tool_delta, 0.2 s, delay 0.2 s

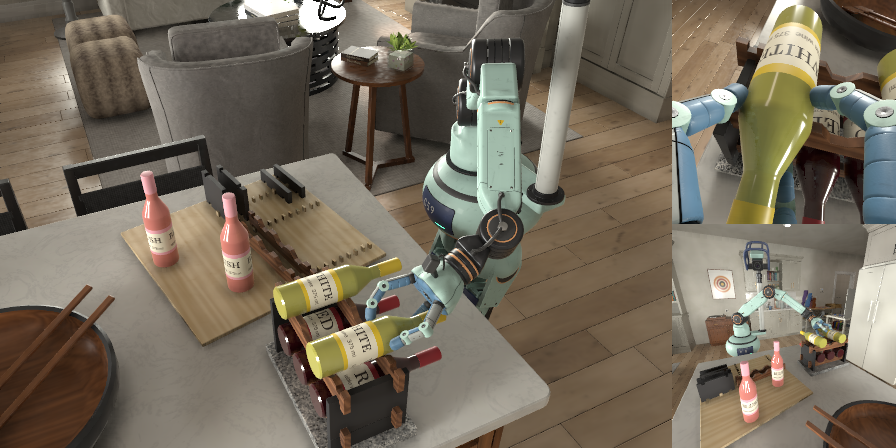R 70 757 713, -78 42 -47, -38 28 88, 54, tips 0 -40 146, 30 14 145, -28 16 145. Base. Camera 954, -1 60 80, 100 2 0

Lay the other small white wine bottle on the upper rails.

R495502502500501500485t499536485i486481492m530469476
